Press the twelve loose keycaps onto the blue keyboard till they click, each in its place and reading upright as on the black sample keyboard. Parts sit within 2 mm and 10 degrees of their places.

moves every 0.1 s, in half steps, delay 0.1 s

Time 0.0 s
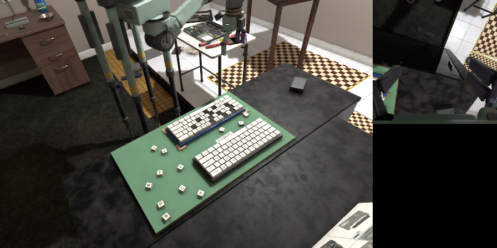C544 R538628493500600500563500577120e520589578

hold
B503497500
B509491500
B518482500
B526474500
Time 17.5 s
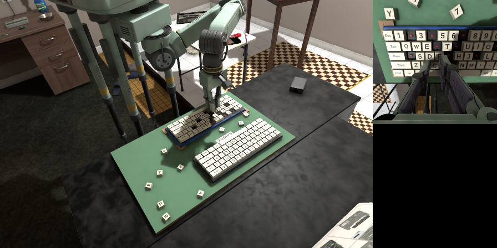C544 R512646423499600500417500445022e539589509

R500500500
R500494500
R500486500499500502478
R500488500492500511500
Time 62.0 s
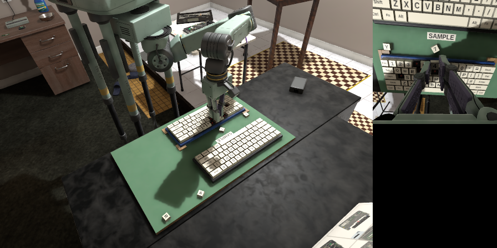C544 R516640407500600499419499441015e546598490

R528512536501508498500e492492547
R516514519501504498500e491484528
Re495490514
R502502501
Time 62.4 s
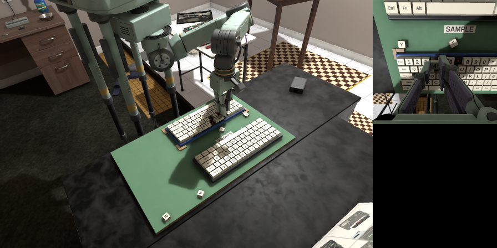C544 R521642412500600500417500444015e545596498

R500500500
hold
R500502500
R500510500
R500518500
R500518500
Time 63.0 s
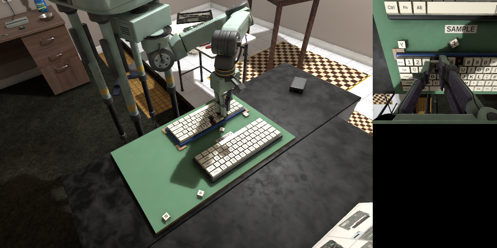C544 R521644412500600500417500444015e545597498

R500514500
R500508500
R500504500500500500510
R500502500500500500507
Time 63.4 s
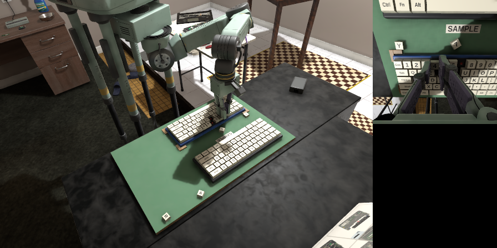C544 R521646412500600500417500444015e545598498

R500500500
hold
R500500500
R500494500
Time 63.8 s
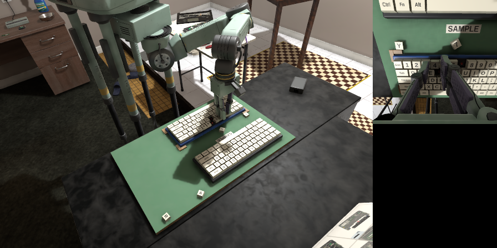C544 R521646412500600500417500444023e545598498

R500486500499500502477
R498488499492500514500
R498496499484500525500
R500504500479500532500
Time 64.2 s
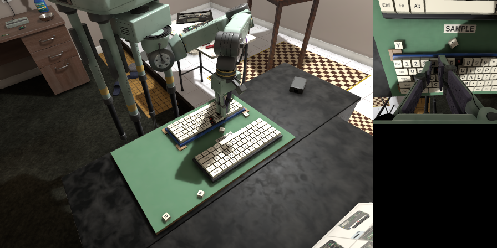C544 R520644412491599494417489445004e545602502

R498506499480500530500
R498512499487500518500
R500520500495500506500
R498524499
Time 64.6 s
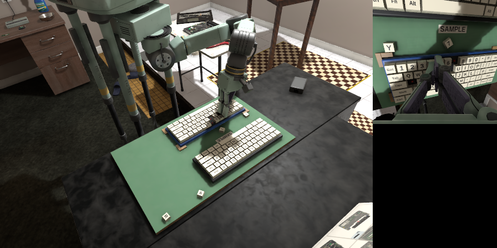C544 R520646412477596484420472447000e546612508

R498528499
R498528499
hold
hold
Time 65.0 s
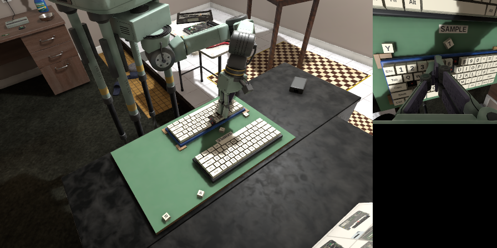C544 R520647412477596484420472447000e546612508

R500496500
R498468496504498498528
R490460480510490487500
R479468462518480476500
R465486431526464472500
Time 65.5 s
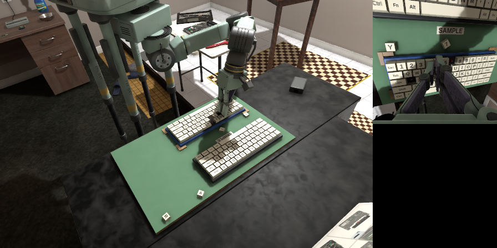C544 R518641408486598489422483440013e546601500

R453496407526448475500e481406348
R443498392516442485500e485456344
R440500390505440494500e480482360
R443500389498440499500e479504372
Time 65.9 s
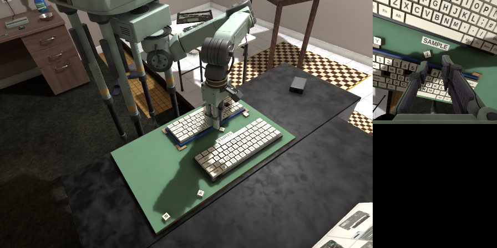C544 R507640387500600501451501413028e542589469

R442500391498440499500e471510378
R442502391499442502500
R442502391497442500500
R440500390497440500500
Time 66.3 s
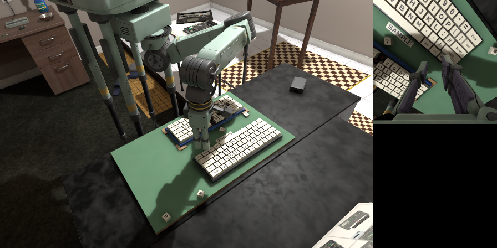C544 R495640364500600501491501400028e533588445

R440500390498442499500
R441500388498440499500
R443502389497440500500
R443500389497442500500
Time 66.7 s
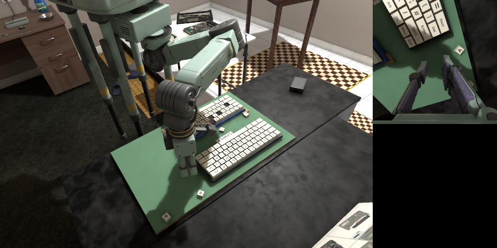C544 R484640344500600501529501404028e517587424

R444504395497444500500
R452518411497452500500
R466532432498462499500
R481542458498476499500
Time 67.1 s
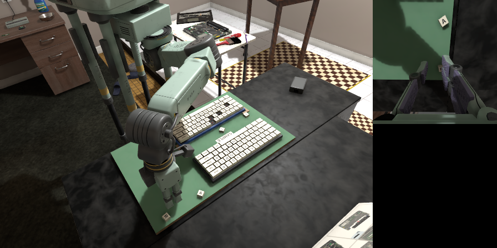C544 R473643323500600501563500423028e499592408

R490546477497488500500
R499540492
R501528498
R501514498500500500500
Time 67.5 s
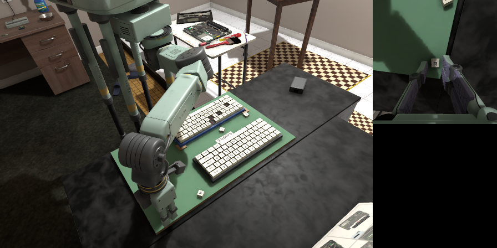C544 R471651320500600500567500426028e498596406

hold
R500502500
hold
R500500500500500500484
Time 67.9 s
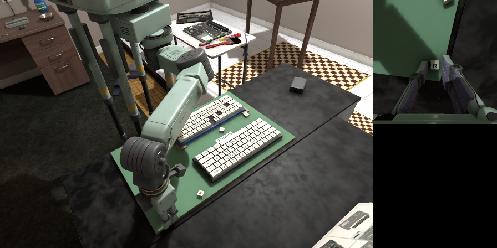C544 R471651320500600500568500426028e497596406

hold
hold
hold
hold
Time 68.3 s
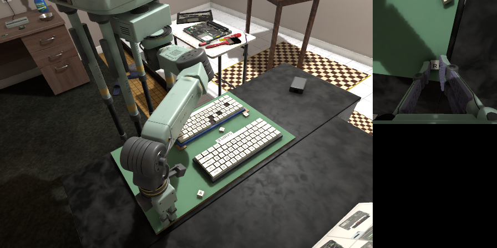C544 R471651320500600500568500426016e497596406

hold
R500496500500500500494
R500474500
R502452504
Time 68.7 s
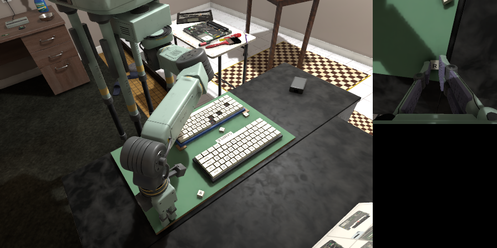C544 R471650320500600500568500426016e497595406

R508444519500510500500
R519450542500522500500
R536470572500538500500
R548490599502550501500e601480579
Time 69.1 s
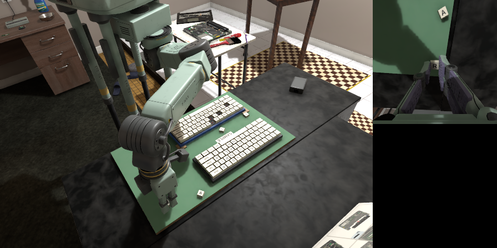C544 R475640328501600499556499417016e505589413

R553500613502558501500e607490591
R552502614503560502500e598510589
R553502615503560500500e591524589
R556502615503560500500e583526593
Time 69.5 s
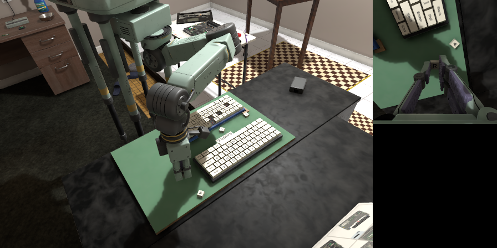C544 R486640351500600499517499402016e526589432

R555500614503560500500
R553500613504558501500
R553500613502560501500
R555502614502560501500e545514614
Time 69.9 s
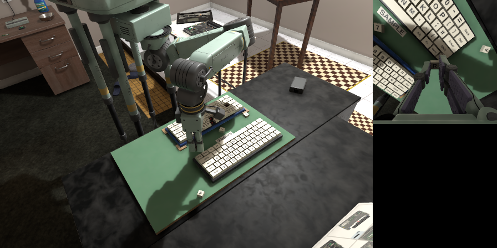C544 R497640374500600499475499403016e539593454

R553502615503560500500
R552500614503560500500
R555500617503560500500e524528621
R554502611503558500500e509512624
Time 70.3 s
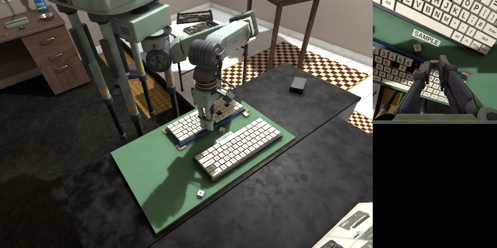C544 R510640401501600499433500426016e546597479

R543506592502550501500e497500610
R533510570502538501500e495506584
R520512543503522500500e498512546
R512512521503512500500
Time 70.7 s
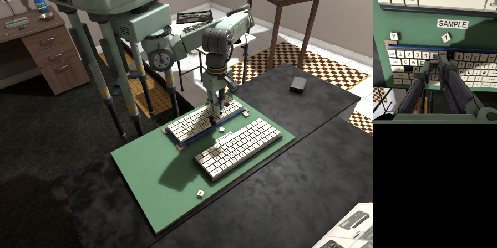C544 R515641413500600499418500443016e546599497

R504508508
hold
hold
hold
R500510500
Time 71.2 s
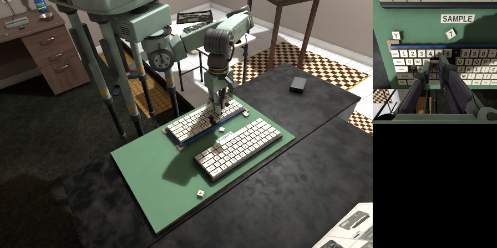C544 R516642414500600500417500445016e546600498

R500518500
R500520500
R500514500
R500508500
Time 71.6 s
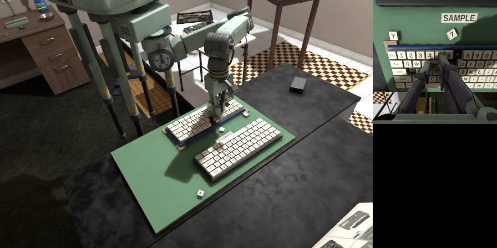C544 R516646414500600500417500445016e546601498

R500504500500500500510
R500502500500500500507
hold
hold
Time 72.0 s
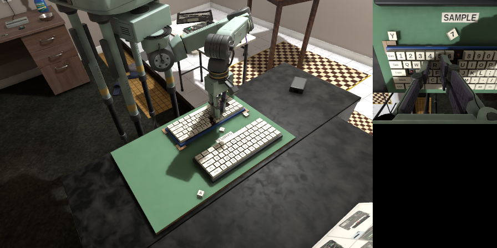C544 R516646415500600500417500444023e546602498

R500500500
R500494500
R500486500499500502477
R500488500490500513500
R498496499484500525500
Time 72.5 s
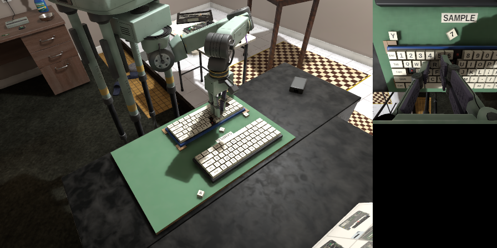C544 R516644414497600498417496445012e546603500

R500504497479500532500
R500508497480500530500
R500514500487500520500
R500518500
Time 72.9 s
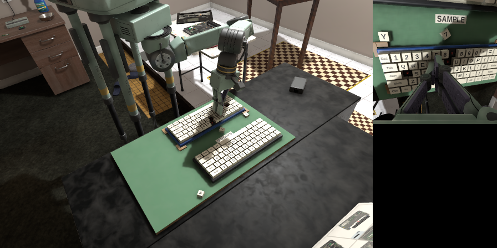C544 R516645414478597485420474446000e546616508

R498524499
R498528499
R497528500
hold
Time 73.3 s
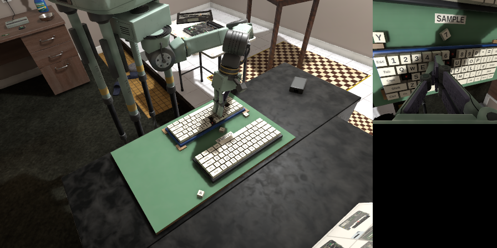C544 R516647414477596484420472447000e546617508

hold
R498496499
R498468496504500498528
R493460480510496487500
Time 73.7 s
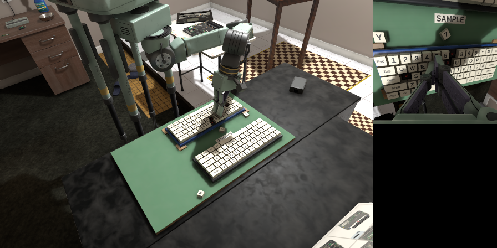C544 R516643413479597486420474446001e546615507

R487468458518490476500
R482486421523482470500e499404374
R475496394522478471500
R470500380513476482500
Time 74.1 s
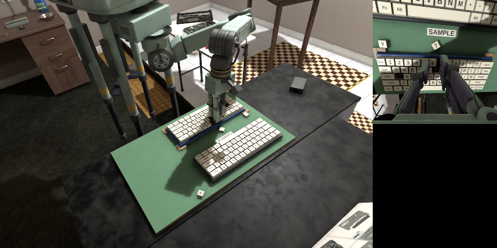C544 R512640399497600498424496436028e546596483

R467500375505474494500
R468500376498474499500
R468500373498472499500
R467500378498474499500
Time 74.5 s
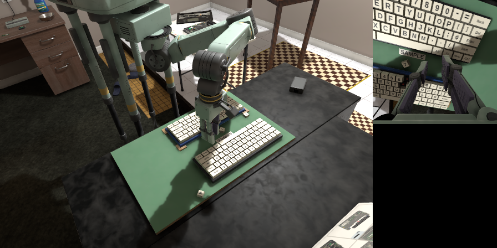C544 R504640370500600501439501421028e539590456

R465500374497474500500
R467500375497474500500e443510389
R469502379497474500500e437516395
R474508398498478499500
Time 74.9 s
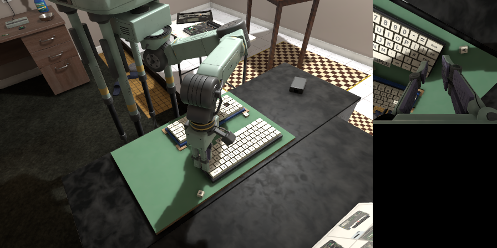C544 R497640345500600501454501411028e526591432

R482514424498484499500
R490516453497490500500
R495520474497494500500
R499534492
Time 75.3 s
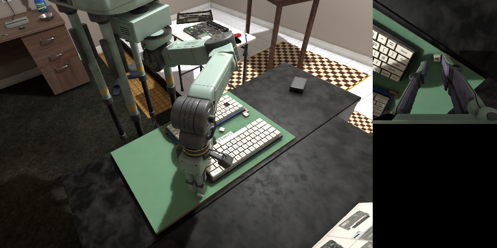C544 R495644336500600501460501408028e519594422

R500546497
R503542500
R502526501
R500512500
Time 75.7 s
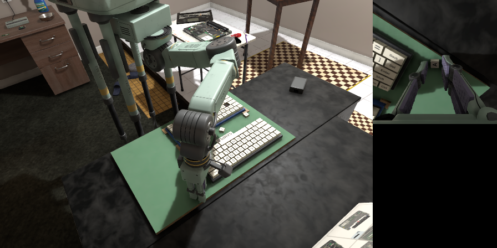C544 R495651336500600500461500408028e521597422

hold
hold
hold
R502500501500500500484
hold
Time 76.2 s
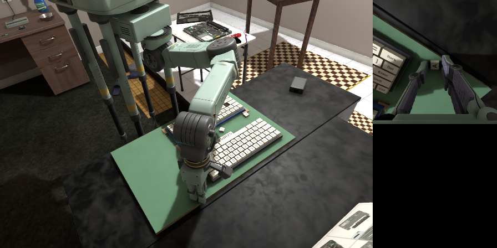C544 R495651336500600500461500408026e521597422

R500500500
hold
hold
hold
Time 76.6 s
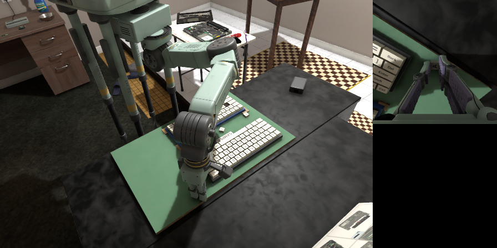C544 R495651336500600500461500408016e521597422

R500494500500500500494
R500462500
R501432506500502500500
R506438522500514500500
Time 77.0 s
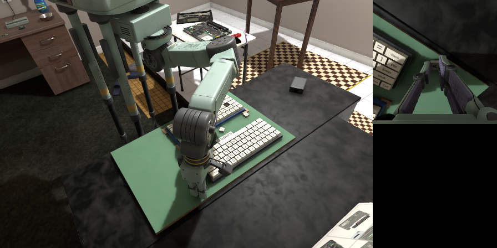C544 R495642336500600500459500409016e520594422

R515466544500530500500
R527490578500554500500
R535496606500572500500
R540498620502580501500
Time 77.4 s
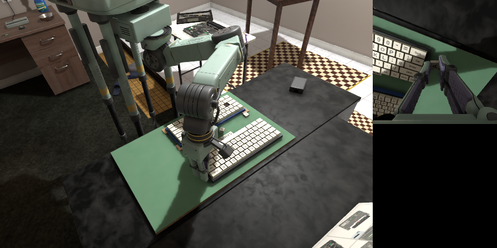C544 R500640351501600499431500428016e530591436

R539500622503584500500
R540502623503586500500
R540502623503584500500e551532609
R540500623504584501500e544536611
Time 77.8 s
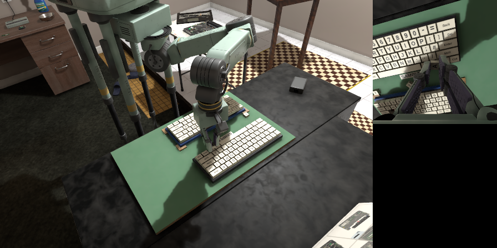C544 R509640379501600499401501487016e542595459

R540500623504584501500e530514620
R540500623502584501500e518508626
R539502622502584501500e506502632
R540502623503586500500e495502634
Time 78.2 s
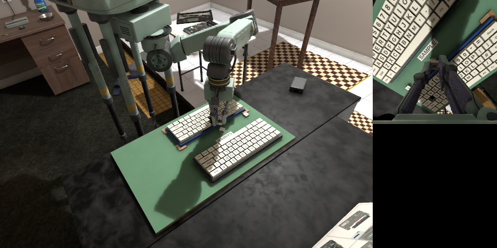C544 R516640402500600499408501539016e546598486

R538502619503582500500e483498632
R531504598502568501500e476492612
R525508574502552501500e478498586
R516512545503532500500
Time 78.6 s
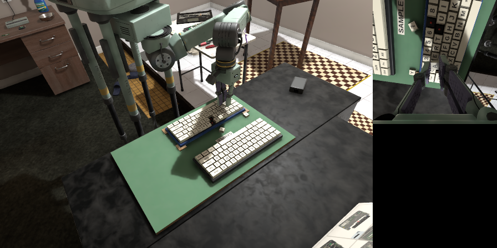C544 R524641424500600499440501580016e542597509

R509514524503518500500
R503508510
R500502503500502500500
hold
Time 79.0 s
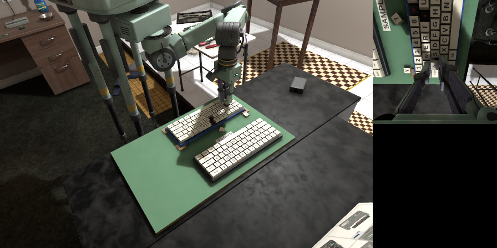C544 R524642426500600500445500583016e542599513

R500500500
R500502500
R500510500
R498518499
R498518499
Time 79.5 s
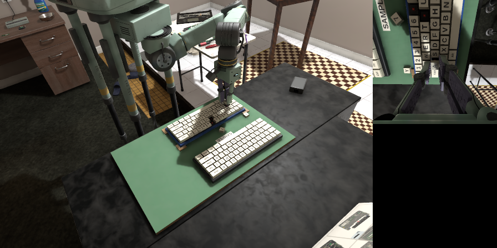C544 R524644426500600500445500583016e542600513

R500514500
R502508501
R500504500500500500510
R500502500500500500507
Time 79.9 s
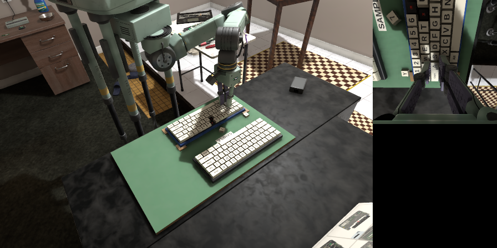C544 R524646426500600500444500583016e542601513

hold
hold
R500500500
R500494500
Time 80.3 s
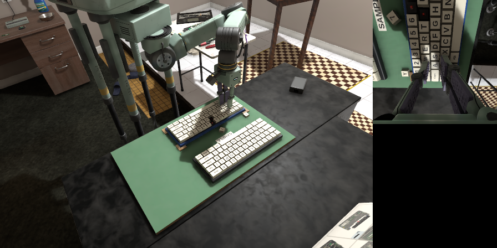C544 R524646426500600500444500583023e542601513

R500486500503500502477
R499488502513500510500
R499496502525500516500e503466460
R499504502532502521500e500452450
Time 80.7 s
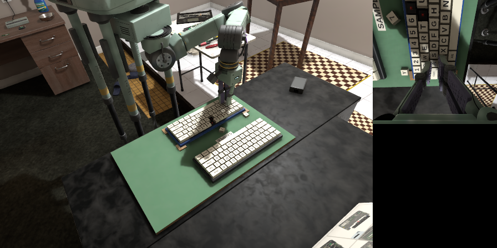C544 R524644426492599512445486582000e543598509

R500506500528500519500
R499512502519500512500
R500520503
R500524500
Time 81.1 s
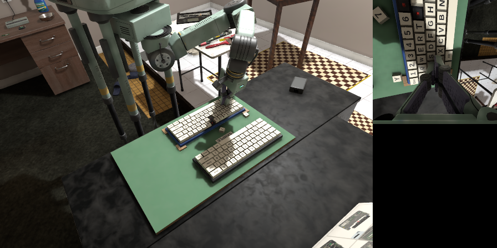C544 R524646426485596523447473580000e543594502

R500528500
R500528500
hold
hold
R500496500
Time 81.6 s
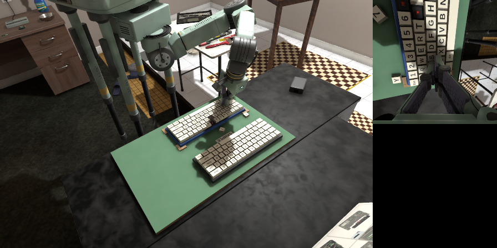C544 R524647426485596523447473580000e544595501

R500468500498496499528
R499458492487484490500
R495466484476468482500
R493486470474442475500
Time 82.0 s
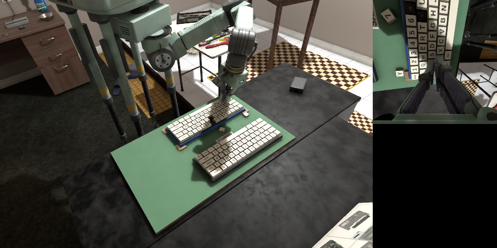C544 R524641424489598514437483575010e541591505

R492496457476418472500e486476515
R489500454487410480500e505500484
R489500454495408494500e512504461
R491500456498408499500e512504454
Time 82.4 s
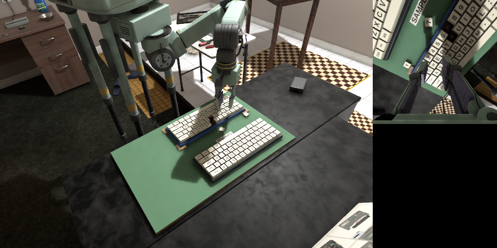C544 R522640415500600500403500525028e540588503

R488500456500406500500e513506450
R486502455500406500500e510504450
R488500456500406500500e506498452
R488500456498406499500e505498454
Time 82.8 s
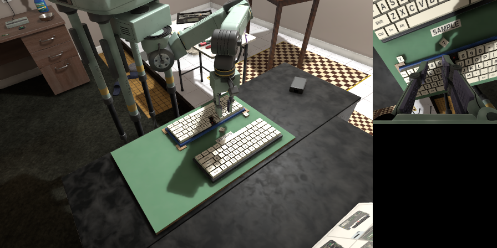C544 R519640406500600501409500459028e542588493

R488500456498408499500e509512452
R489506464500426500500e506510462
R493512472500444500500e500500473
R496514485500464500500
